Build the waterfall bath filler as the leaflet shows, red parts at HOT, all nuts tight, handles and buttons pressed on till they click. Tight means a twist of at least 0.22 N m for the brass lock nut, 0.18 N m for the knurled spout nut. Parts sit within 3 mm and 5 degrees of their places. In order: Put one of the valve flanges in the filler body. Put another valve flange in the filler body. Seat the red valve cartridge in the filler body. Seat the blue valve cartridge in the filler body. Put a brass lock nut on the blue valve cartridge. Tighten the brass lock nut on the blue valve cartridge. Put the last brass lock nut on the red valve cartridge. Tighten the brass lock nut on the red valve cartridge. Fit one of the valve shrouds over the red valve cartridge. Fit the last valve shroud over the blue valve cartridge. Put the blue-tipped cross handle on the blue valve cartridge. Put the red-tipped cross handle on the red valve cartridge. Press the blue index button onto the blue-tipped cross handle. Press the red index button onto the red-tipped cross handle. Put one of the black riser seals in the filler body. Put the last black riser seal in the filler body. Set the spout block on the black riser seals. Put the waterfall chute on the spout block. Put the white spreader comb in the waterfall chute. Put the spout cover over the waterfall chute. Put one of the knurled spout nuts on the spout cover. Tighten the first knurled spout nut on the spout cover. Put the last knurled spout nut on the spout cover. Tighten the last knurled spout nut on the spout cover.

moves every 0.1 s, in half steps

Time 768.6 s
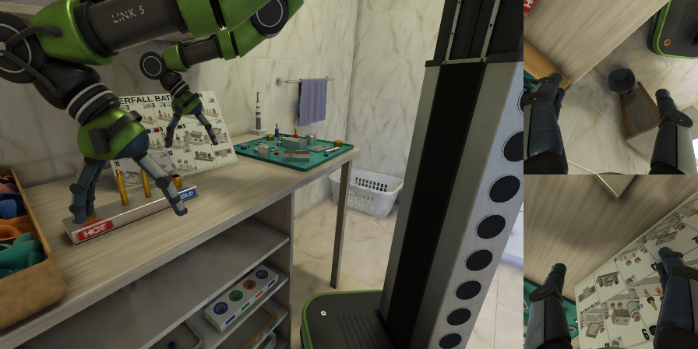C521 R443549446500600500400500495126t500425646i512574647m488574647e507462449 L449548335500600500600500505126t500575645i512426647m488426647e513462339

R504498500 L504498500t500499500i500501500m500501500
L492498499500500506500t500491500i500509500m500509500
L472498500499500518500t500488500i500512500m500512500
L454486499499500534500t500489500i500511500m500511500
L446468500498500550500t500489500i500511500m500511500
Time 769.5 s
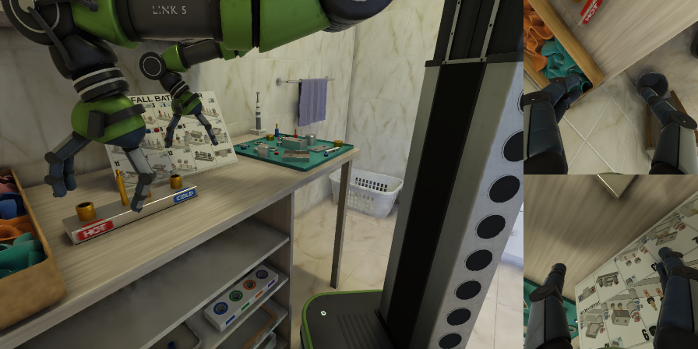C521 R443549446500600500400500495126t500425646i512574647m488574647e507462449 L440540335463593498593537505083t500551646i512450647m488450647e531476340

L602448504499502542500t500489500i500511500m500511500
L634460504500502532500t500497500i500502500m500502500
L656474506500500522500t500488498i500510499m500510499
L666486504501500514500t500499500i500501500m500501500
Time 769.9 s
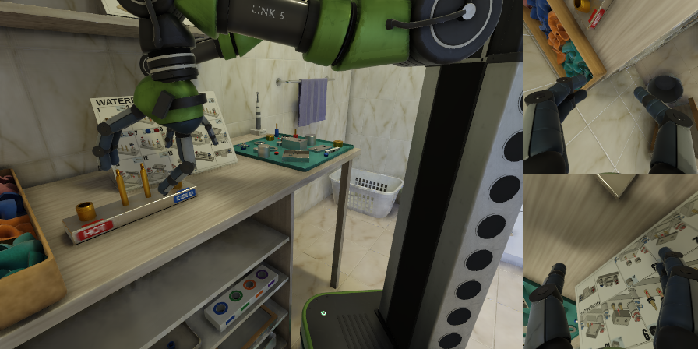C521 R443549446500600500400500495126t500425646i512574647m488574647e507462449 L458533336445583497583555504065t500541646i512459647m488459647e560487341

L668496505t500488498i500510499m500510499
L668502505500500502500t500502500i500499500m500499500
L666504504500500498500t500502500i500499500m500499500
L666506504500500494500
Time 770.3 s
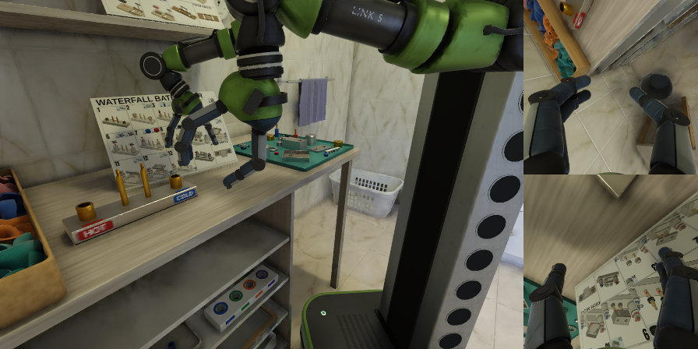C521 R443549446500600500400500495126t500425646i512574647m488574647e506462449 L484532337442582497582558504057t500537645i512463646m488463646e588489343

L666506504501500490500i500499500m500499500
L666508504499500486500
L664506504499500484500
L664506504499500482500
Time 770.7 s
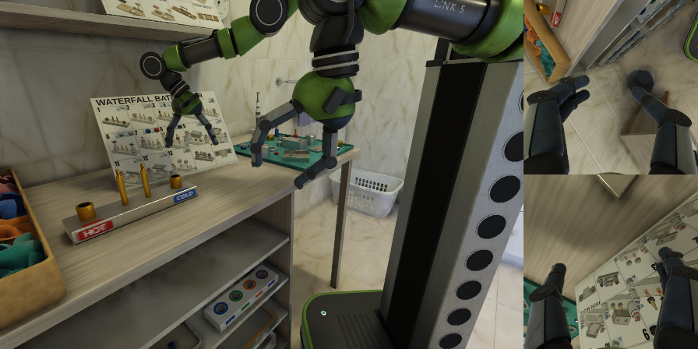C521 R443549446500600500400500495126t500425646i512574647m488574647e506462449 L511534339447585497585553504060t500539645i512462646m488462646e611484344

L660504506501500480500
L652502505501500480500
L632500504501500482500
L608498502499500484500
